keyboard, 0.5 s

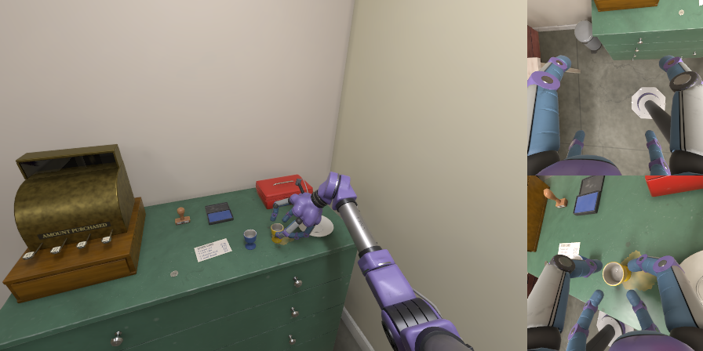R 74 583 714, -60 77 22, 72 64 -27, 71, tips 0 -45 179, 45 0 179, 0 46 179, -46 0 179. L -457 282 90, -20 95 24, 47 -12 88, 195, tips 0 110 179, 110 0 179, 0 -110 179, -110 0 179. Camera 659, 0 46 89, 100 0 0

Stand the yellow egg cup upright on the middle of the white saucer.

R> a18 f22 w7 x4 thumb 0 0 1 middle 0 -3 0 ring 3 0 0
